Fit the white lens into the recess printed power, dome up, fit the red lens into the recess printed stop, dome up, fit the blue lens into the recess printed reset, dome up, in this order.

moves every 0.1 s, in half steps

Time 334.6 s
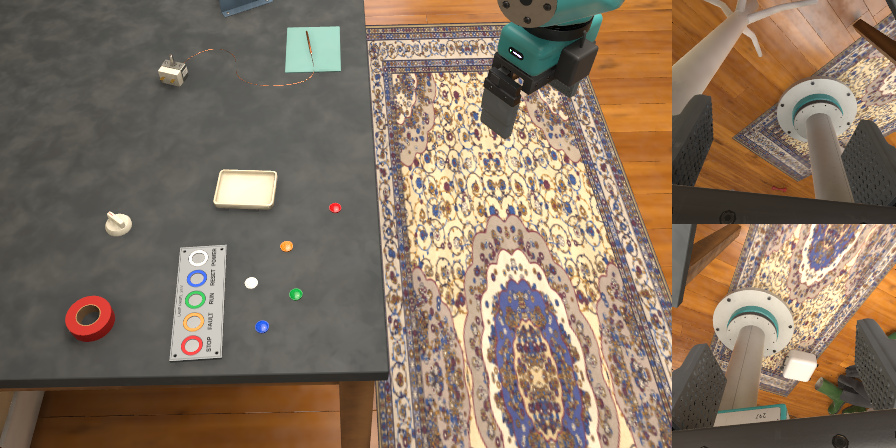C553 R552626389500600499579500561094 L411633299501600500579500561094

R500500500500500500460
R486508497500502500460
R461518491500504500460
R435530487500506500500
R418540483500508500500
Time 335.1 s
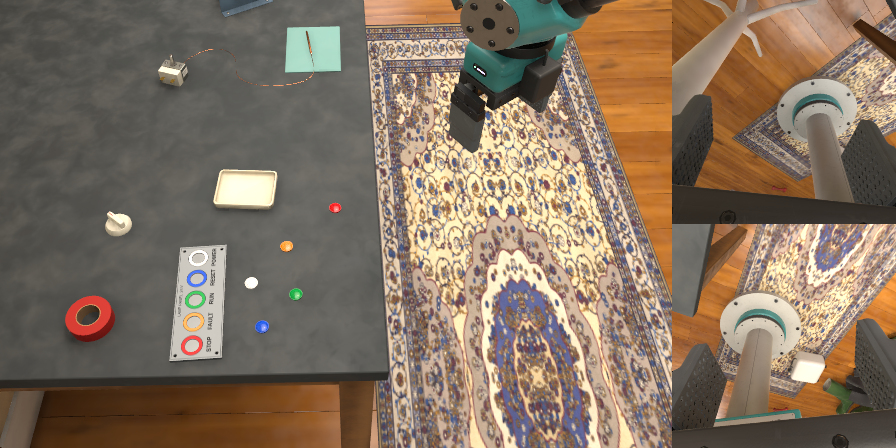C553 R542631387501600499581500558092 L411633299500600500579500561094

R410544481500510500500
R408544482500508502460
R406546482500508502460
R408544480500510500461
R408544482500510500500
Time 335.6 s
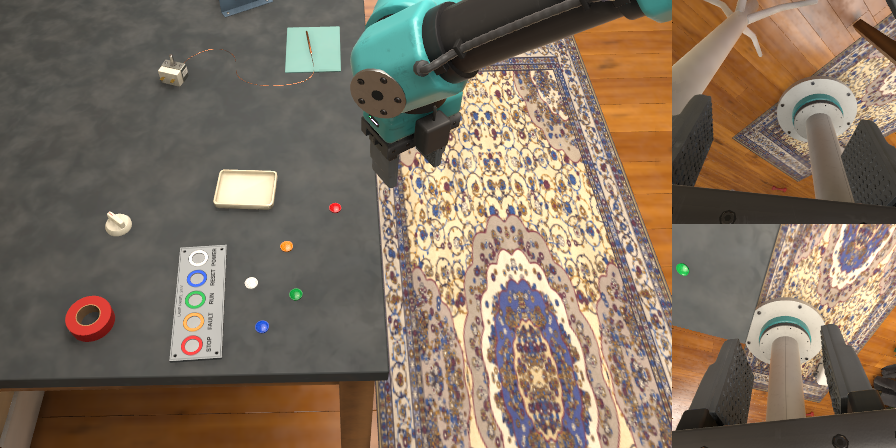C553 R516643381501600499586499550047 L411633299500600500579500561094

R406544482500508502500
R406544482500508502500
R408544480502508502500
R408548480502508500500
R410548481500510500500
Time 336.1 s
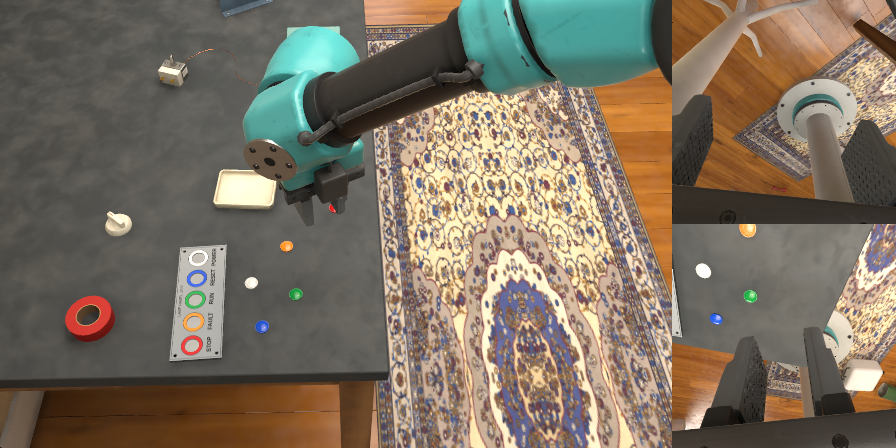C553 R490656376501600500590499543030 L411633299500600500579500561094

R412554483500510502500
R418560483500508502500
R429568486500508500500
R439580489500508500500
R461576493500508502500
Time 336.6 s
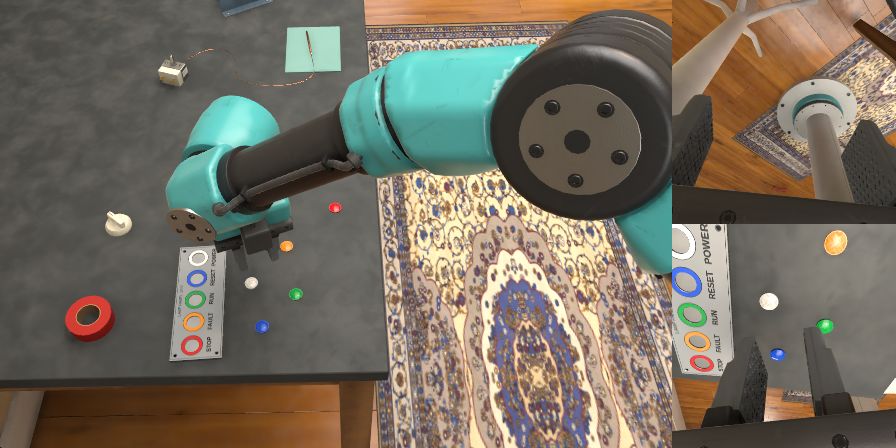C553 R471675371501600499594499535030 L411633299500600500579500561094

R482564496500508502500
R494538500
R498516500
hold
hold
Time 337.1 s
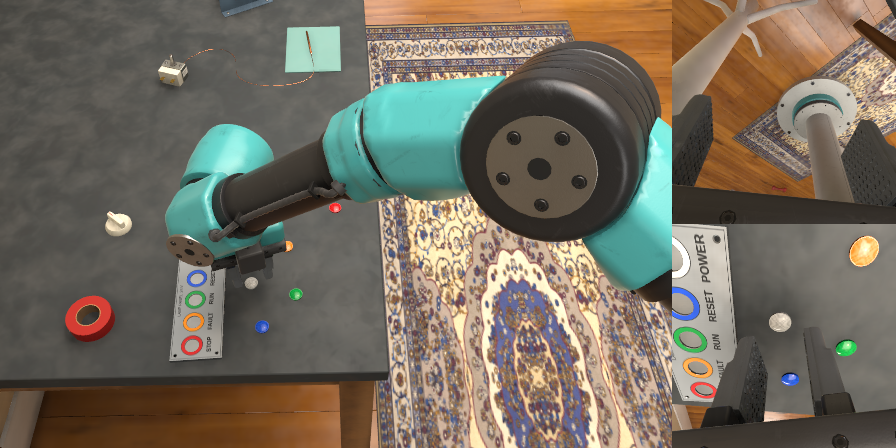C553 R469682371500600500595500533030 L411633299501600500579500561094

R498514502
R494528504
R496530504
R498524502
R498514500
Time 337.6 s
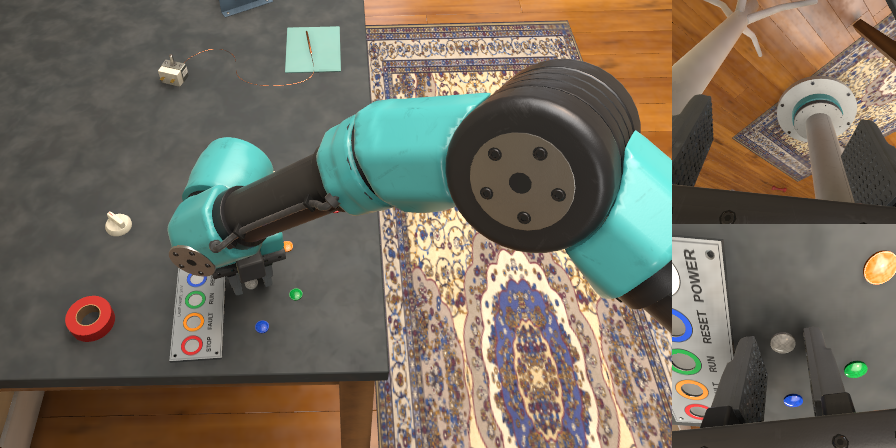C553 R468688372500600500595500533030 L411633299500600500579500561094

hold
R500500500
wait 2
R500504500
R500508500
R500510500
R500510500
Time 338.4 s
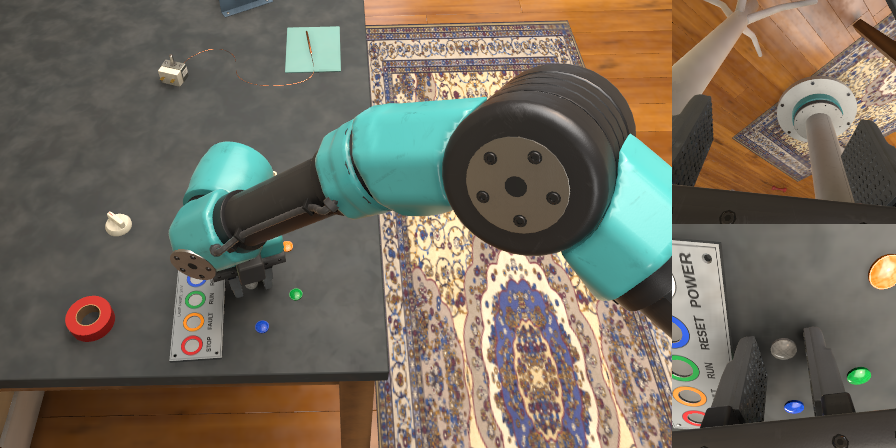C553 R468689372500600500595500533030 L411633299501600500579500561094

R500510500
R500508500
R500500500
hold
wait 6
R500498500500500500484
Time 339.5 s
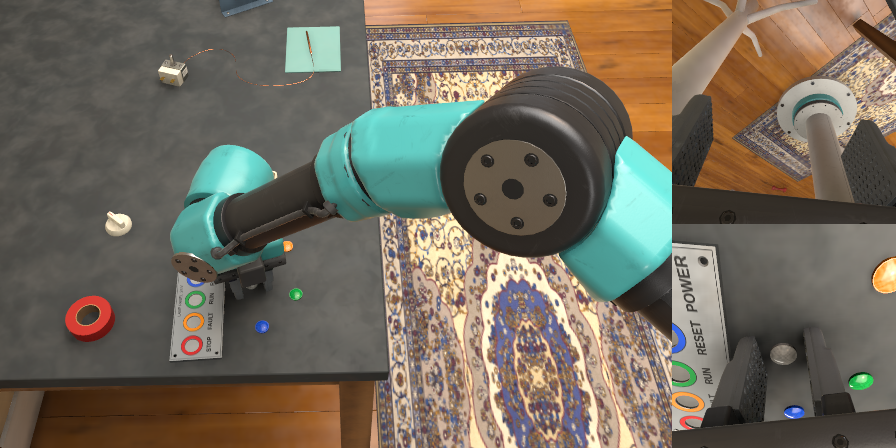C553 R468690372500600500595500533030 L411633299501600500579500561094

hold
hold
hold
hold
R500496500
R500490500
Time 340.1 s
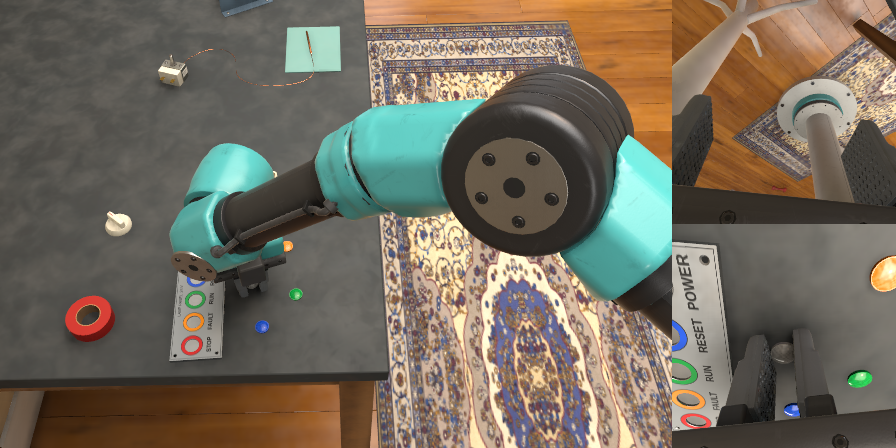C553 R468689372500600500595500533017 L411633299501600500579500561094

R500484500
R500482500
R500488500
hold
hold
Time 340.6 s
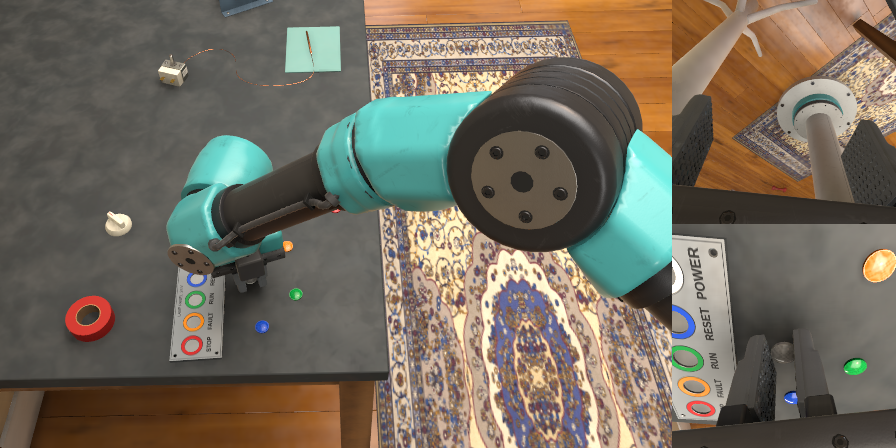C553 R468687372500600500594500533017 L411633299501600500579500561094

R492482505
R481466510
R456468522
R437484533
R434500532
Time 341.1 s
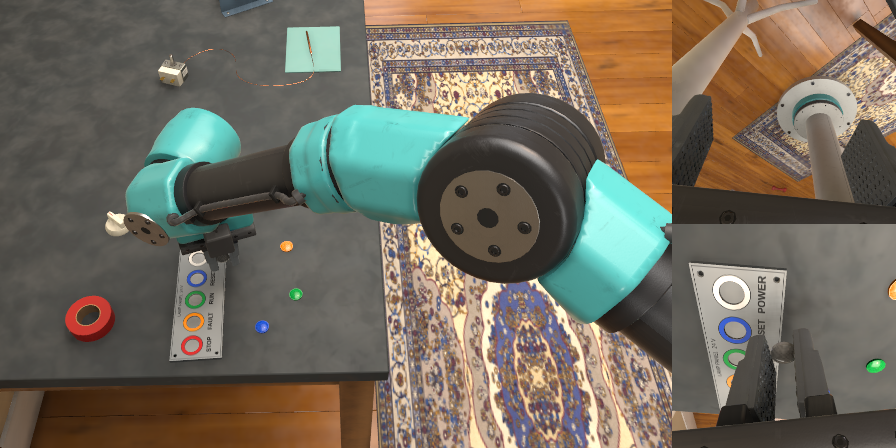C553 R458681377500600499595500533017 L411633299500600500579500561094

R440510529502500500500
R454518522
R471528514
R487526509
R494514504
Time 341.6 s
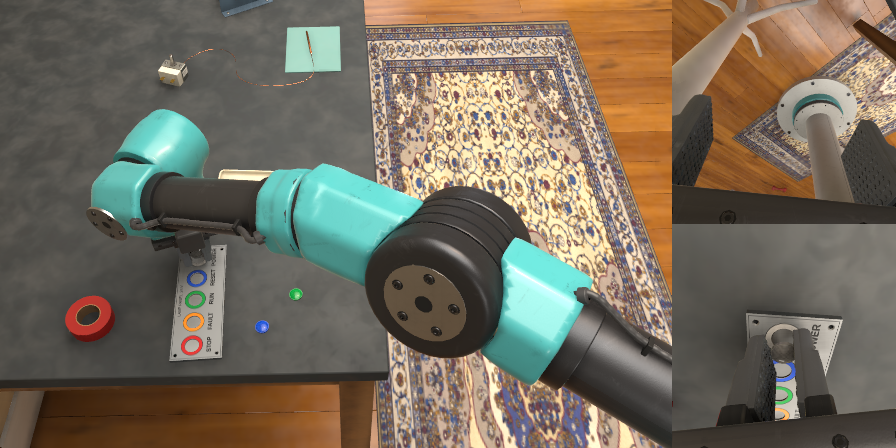C553 R449686382500600500595500533017 L411633299500600500579500561094

R498504500
hold
hold
R500506500
R502514502
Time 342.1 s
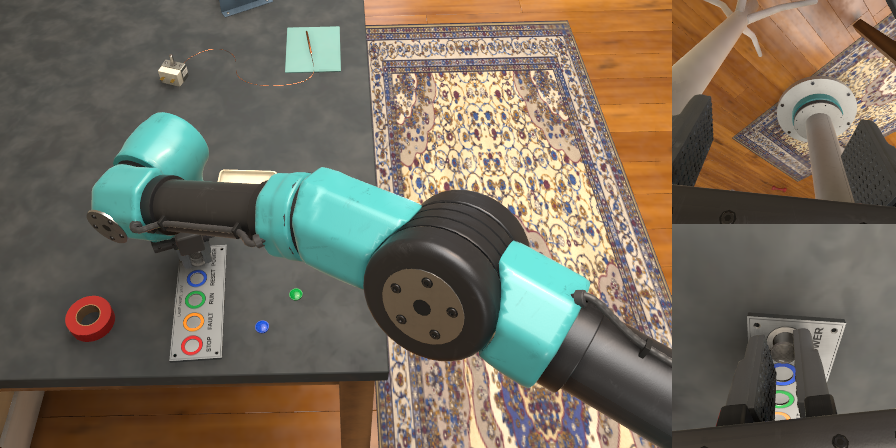C553 R449687382500600500594500533017 L411633299501600500579500561094

R502514502
R500508500
R500506500
hold
R500502500
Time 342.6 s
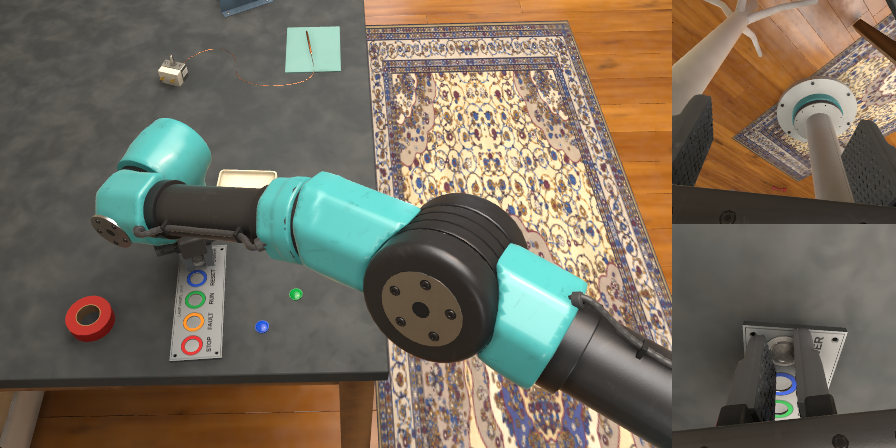C553 R449689382500600500594500533017 L411633299501600500579500561094

hold
hold
hold
R500500500500500500506
hold
hold
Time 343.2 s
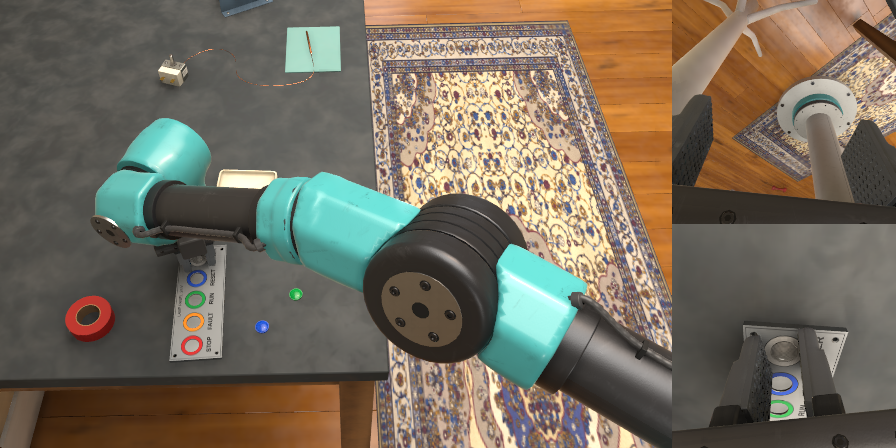C553 R449689382500600500595500533023 L411633299501600500579500561094

hold
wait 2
R510474505
R527452512
R556454527
R584476539498500500507
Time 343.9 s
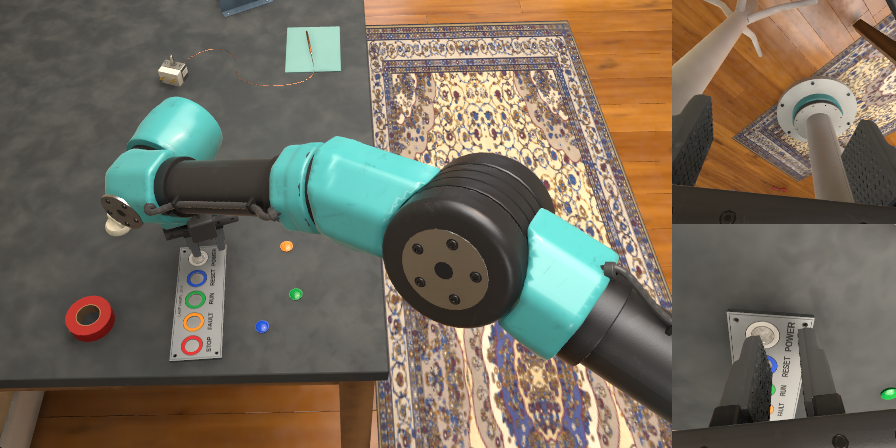C553 R455682385500600501594500533023 L411634299501600500579500561094

R600486546
R600496546500500500500
R598500546
R598502546
R598508546
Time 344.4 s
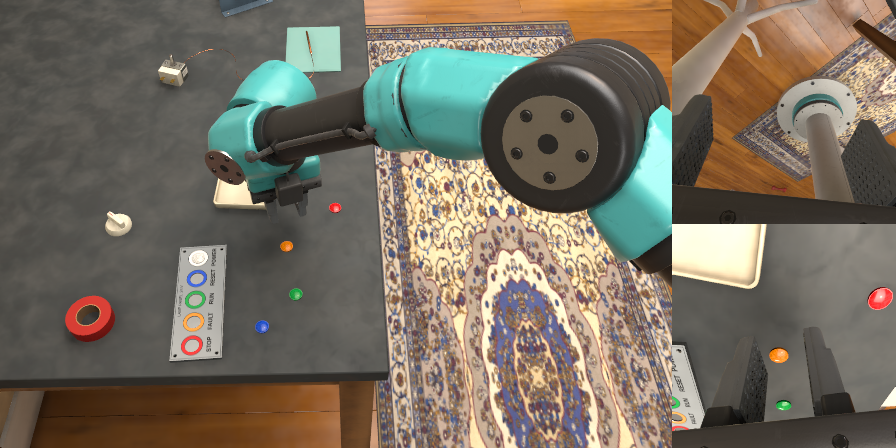C553 R482681398500600500595500533030 L411633299501600500579500561094

R592520542
R563532529
R533540515
R512528505
hold
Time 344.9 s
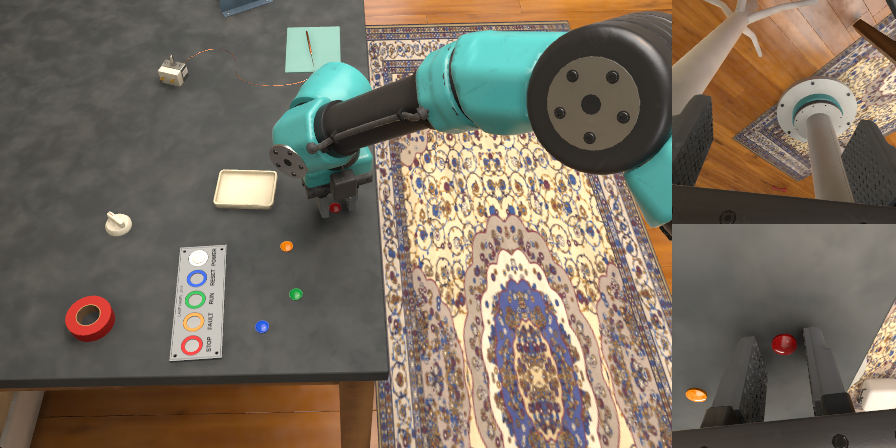C553 R497688405500600500595500533030 L411633299501600500579500561094

hold
hold
hold
R498504500
R498508500
R500510500
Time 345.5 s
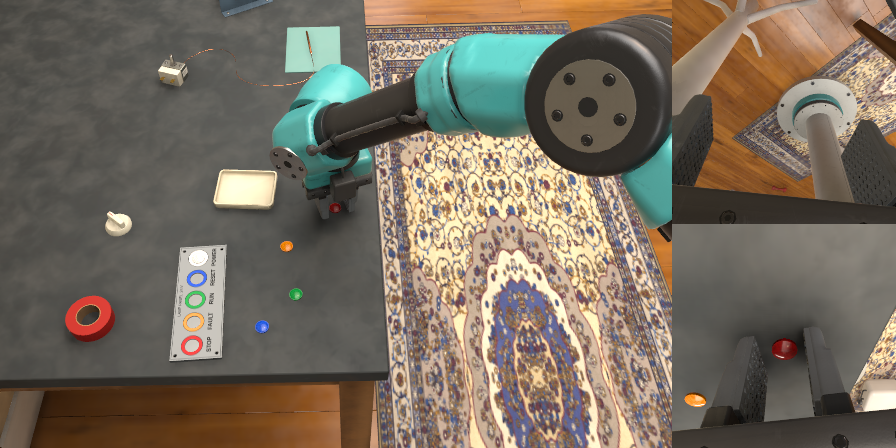C553 R497689405500600500595500533030 L411633299501600500579500561094

R500510500
R500510500
R500508500
R500500500
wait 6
R500498500500500500484
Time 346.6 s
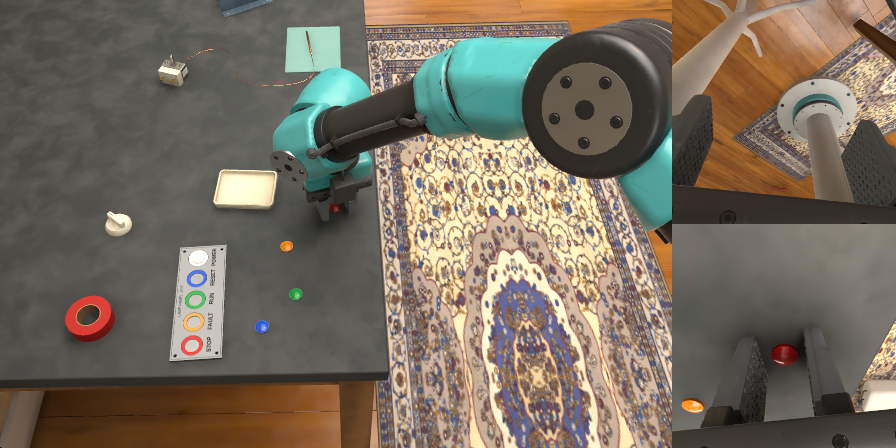C553 R497690405500600500595500533030 L411633299501600500579500561094

hold
hold
hold
hold
R500496500
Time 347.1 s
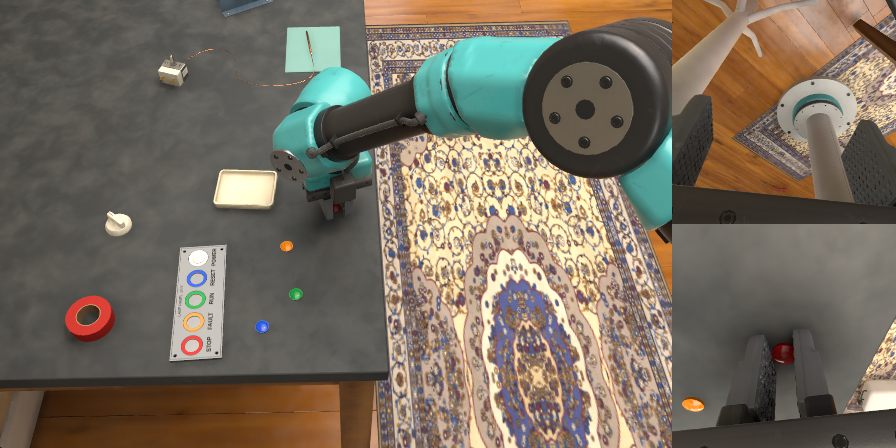C553 R497690405500600500595500533017 L411633299501600500579500561094

R500490500
R500484500
R500482500
R500488500
hold
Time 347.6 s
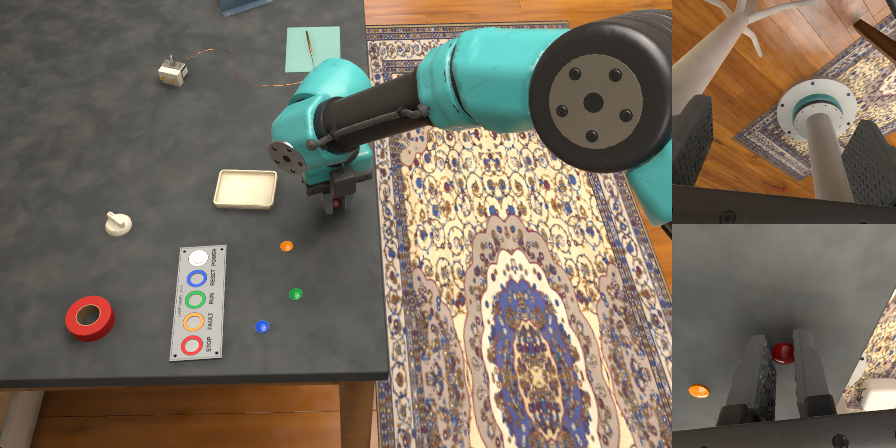C553 R497687405500600500595500533017 L411633299501600500579500561094

hold
R491482489
R478464474
R460466451
R446484434
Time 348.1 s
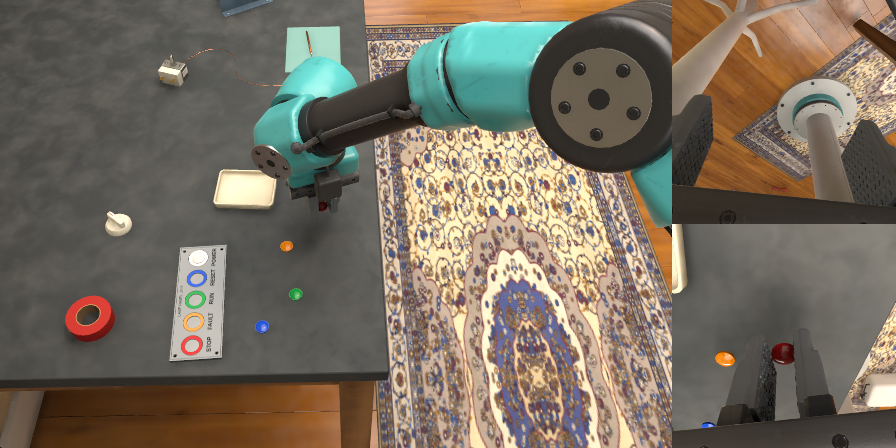C553 R491681397500600500595500533017 L411633299501600500579500561094

R438494425
R437498423
R435500421
R435500423
R437502423
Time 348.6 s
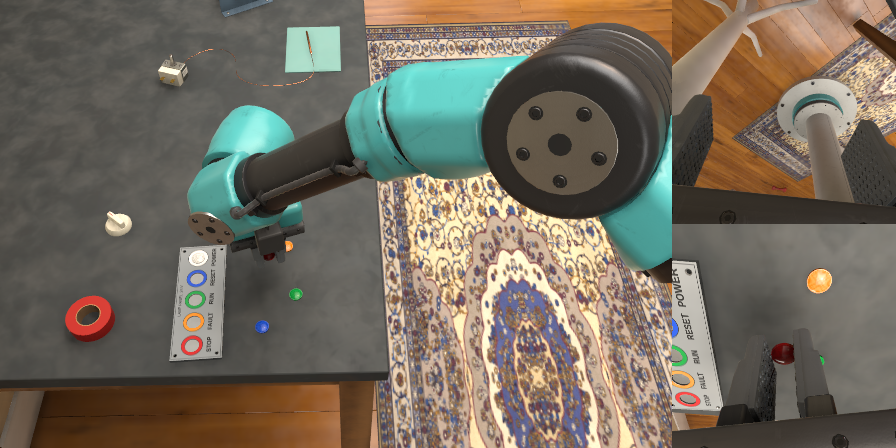C553 R473680375500600500595500533017 L411633299501600500579500561094

R435500423
R435500423
R437502423
R440506425
R442514431
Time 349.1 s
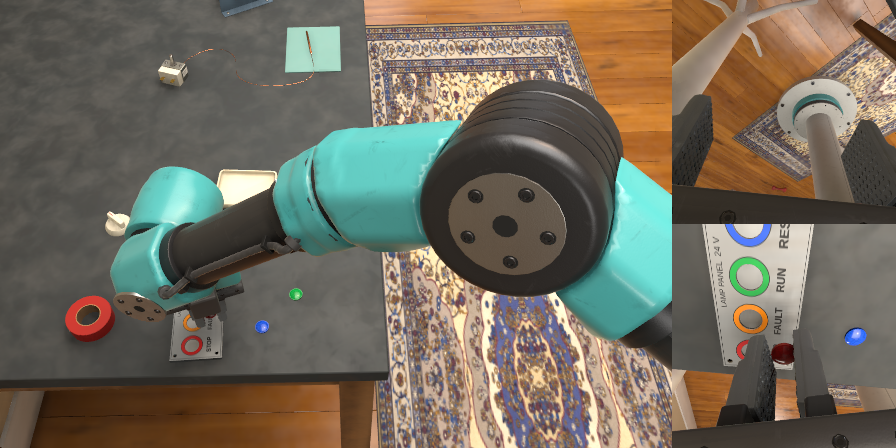C553 R456681354500600500595500532017 L411633299500600500579500561094

R458524449
R478532472
R491522489
hold
hold
hold
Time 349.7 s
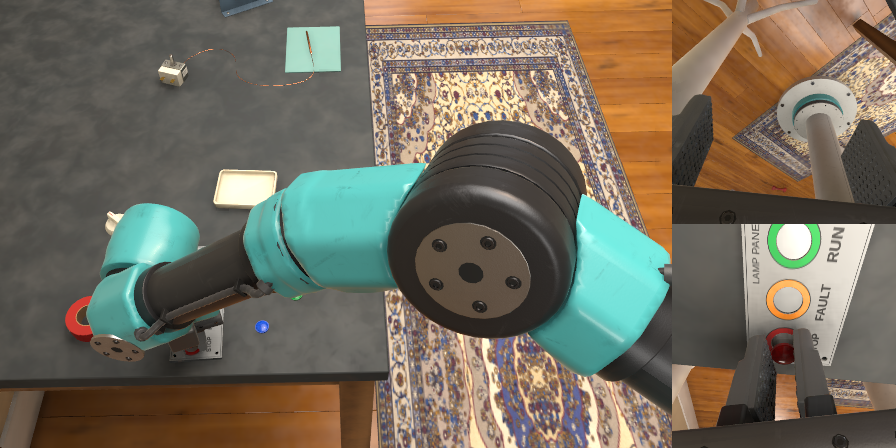C553 R451686348500600500595500533017 L411633299501600500579500561094

R500506500
R498512500
R498512500
R500508500
R500506500
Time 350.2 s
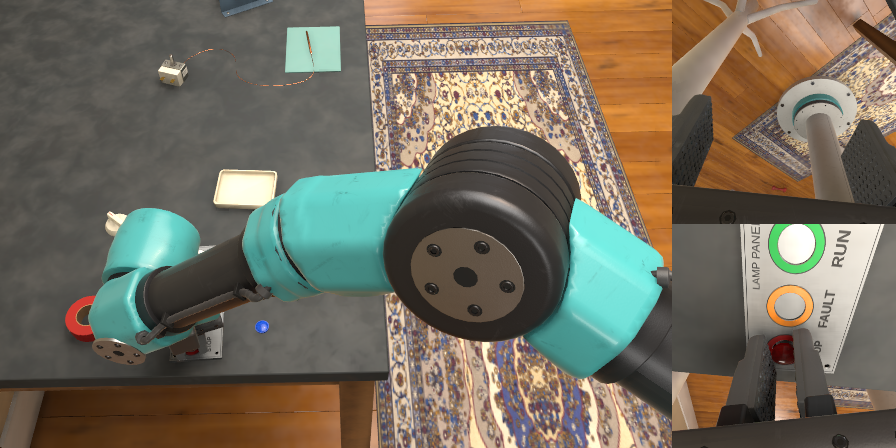C553 R451688348500600500595500533017 L411633299501600500579500561094

R500504500
R500502500
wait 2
R500500500
R500500500500500500506
hold
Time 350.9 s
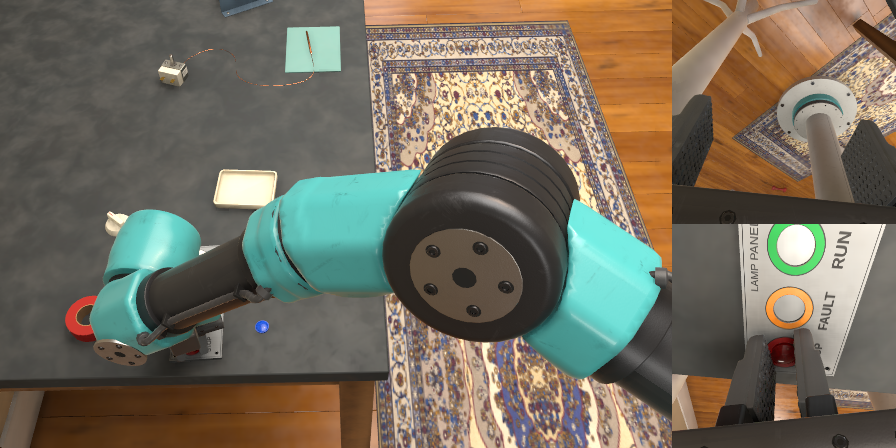C553 R451689348500600500595500533022 L411633299501600500579500561094

hold
hold
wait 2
R508478501
R521458506
R547458514
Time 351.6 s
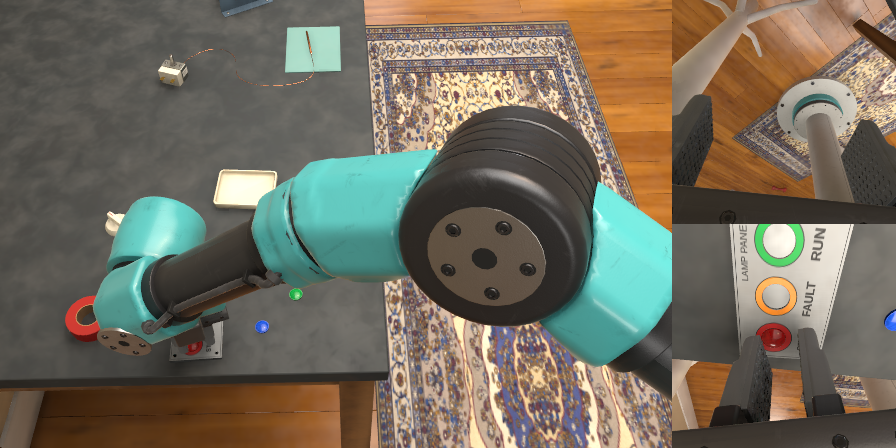C553 R454683349500600500595500533023 L411634299501600500579500561094

R574474522500500500507
R584498525
R580518523
R555532515
R525536508
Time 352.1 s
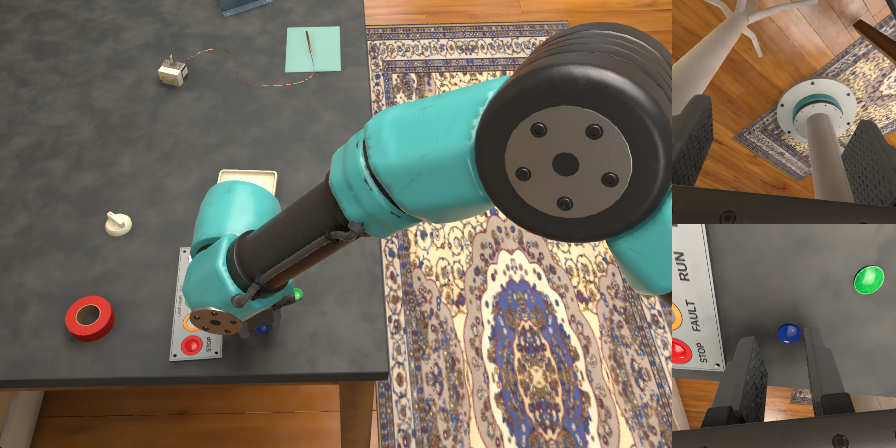C553 R473686355500600500595500533030 L411633299501600500579500561094

R508524503
R502508500
hold
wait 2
R498504500
R498510502
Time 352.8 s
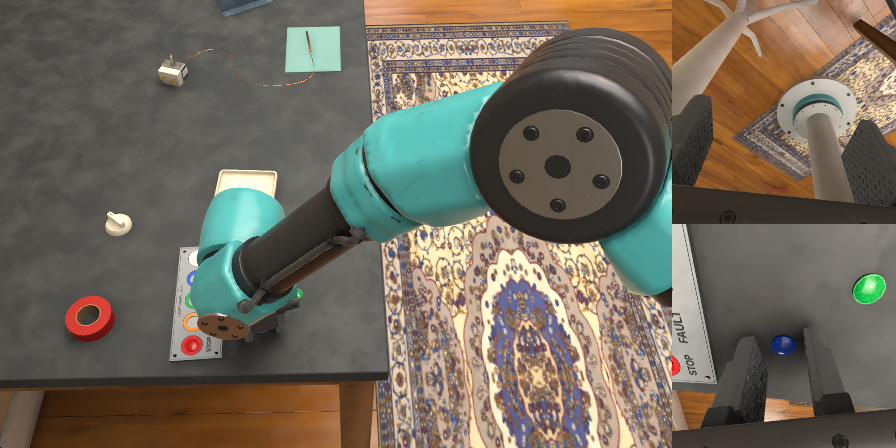C553 R473688355500600500595500533030 L411633299501600500579500561094

R500510502
R500508500
R500506500
R500508500
R500500500
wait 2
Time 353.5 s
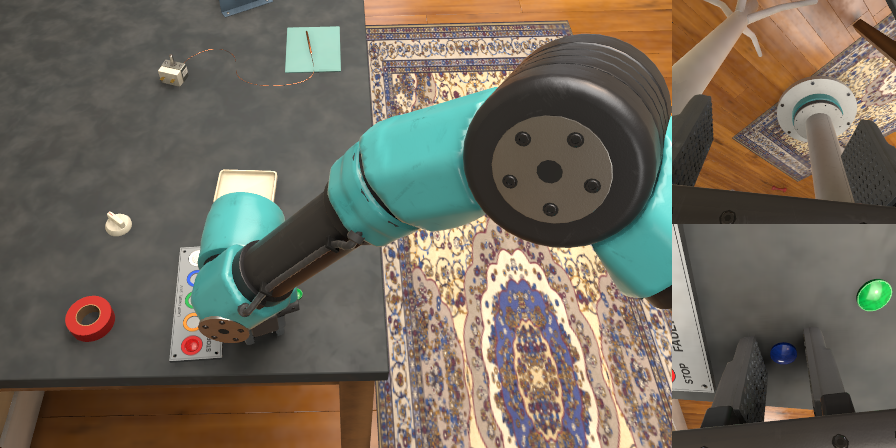C553 R473690355500600500595500533030 L411633299501600500579500561094

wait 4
R498498502500500500484
hold
R500500500
hold
hold
